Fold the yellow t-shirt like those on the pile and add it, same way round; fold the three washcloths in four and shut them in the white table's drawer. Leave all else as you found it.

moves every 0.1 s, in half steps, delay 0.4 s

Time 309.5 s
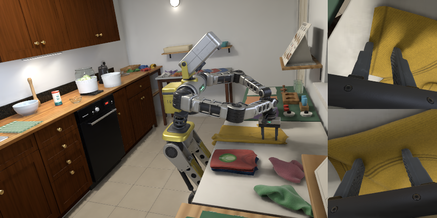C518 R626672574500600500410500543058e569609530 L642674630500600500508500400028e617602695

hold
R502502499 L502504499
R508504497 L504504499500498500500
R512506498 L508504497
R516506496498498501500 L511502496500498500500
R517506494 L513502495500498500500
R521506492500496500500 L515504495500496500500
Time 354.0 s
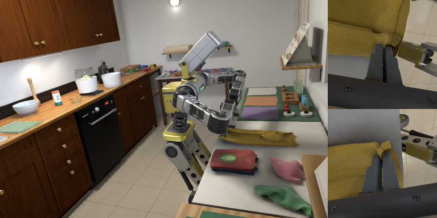C518 R564665587487596526408479532004e544609506 L576665618471595487411479541002e619602691

R484462504503498514500 L488462509507504512500e502484499
R488466502503498509500 L491466505505502509500e502484499
R490470502503498508500 L492470503503502508500e501484497
R494472500502498506500 L493474505502502506500e501492502
R496474501502498506500 L497476503502500506500e500492500
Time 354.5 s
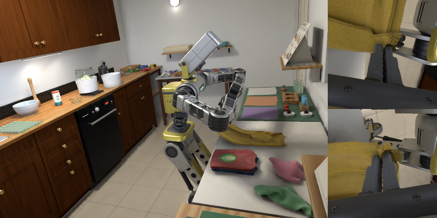C518 R554652589465588530414457526004e545606506 L568652624453588502420456540002e619598691

R496478501502500506500 L496478501502500506500e501494502
R498482501 L498480501
R500484500501500504500 L500484500501502504500
R500490500 L501490502
hold
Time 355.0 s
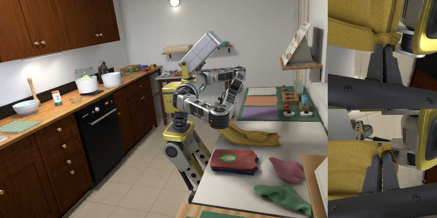C518 R552644589459585532416451524004e545603506 L566644625447585505423450540002e619595691

hold
hold
hold
hold
hold
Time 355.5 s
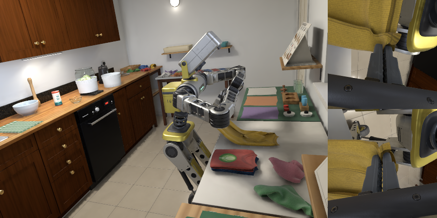C518 R552641589457584533418448523004e546602506 L566640626445583506425448540002e619594691

R505498496499500498500 L507498495501500497500
R512496493499500496500 L514496493501500496500
R518494491497500497500 L518496491498498494500
R518494491496500495500 L518496491498498494500
R518494491498502494500 L518496491498500494500
R519496489498502494500 L520494491497500492500
R523494487497502492500 L524494489497500492500
R524492489497502492500 L526494489497500492500
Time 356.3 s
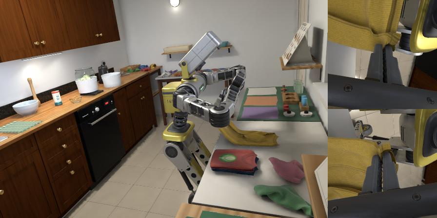C518 R555640588459585532416451524004e546601506 L569640624448585504423450540002e619593690

R527494486497502492500e497484497 L527494486497500492500
R529494485497502492500 L529494485497500491500
R531494485497502491500 L532494484498498490500
R534492483497502491500 L534494483497498491500
R537492480 L537492480495500493500
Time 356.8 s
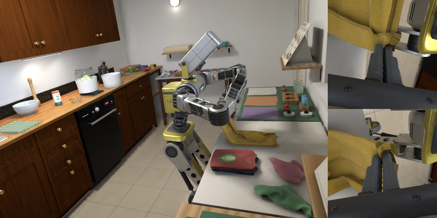C518 R560638585465589531414457527004e545599505 L575638621453588502420457541002e619591690

R537492480501502496500 L541492479497502497500
R541492479 L543492478497502499500e502492487
R542494476501502496500 L542494476497500497500
R543494478 L545494477495500498500
R544498480503502497500 L545496477
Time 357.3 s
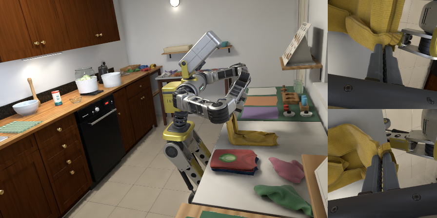C518 R570636580472591529412463529004e545596505 L585636616460592499417464542002e620589688

R544506482504500501500 L544506480499502503500
R542516480506500504500 L544514480500504506500
R541526483507500506500 L544524480499504509500
R541534483507498506500 L542532480500504511500
R539538484507498506500 L539538484502502510500
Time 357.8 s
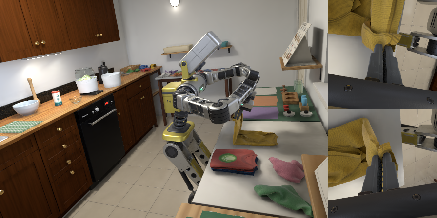C518 R581635574475591532411465530004e545596505 L597635609460592497417465543002e620589684

R539540484507500506500 L539540484501502508500e501518474
R537540484505500507500e516512513 L537540484500504506500
R533536486505498507500 L534536483499504509500
R531532486507498506500 L533532486499502509500
R531530486507498506500 L533530486501502508500
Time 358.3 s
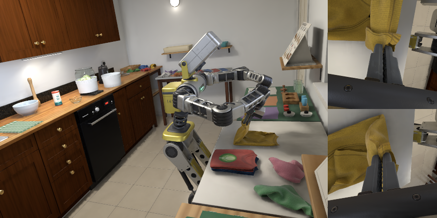C518 R592643569469587537413458527004e549601508 L608643604451587498422457546002e621595677

R529528487505498507500 L529528487501502508500
R526526489504498505500 L527528486500502506500
R524526489504498505500 L524526489500502506500
R522524490504498505500 L522524490502502506500
R521522492503498503500 L520522491501502504500
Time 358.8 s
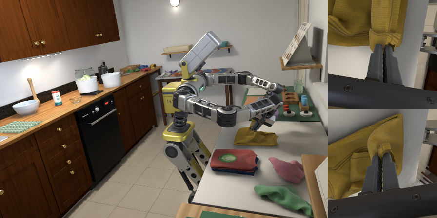C518 R602652565463583542416451523004e555605513 L617652600444583500427451548002e621600668

R519520493503498503500 L518520491499502504500
R516518492503498503500 L518520491499502504500
R514518493503498503500 L516518492501502504500
R514516493503500503500 L514516493501502504500
R513514495503500503500 L513516495501502504500
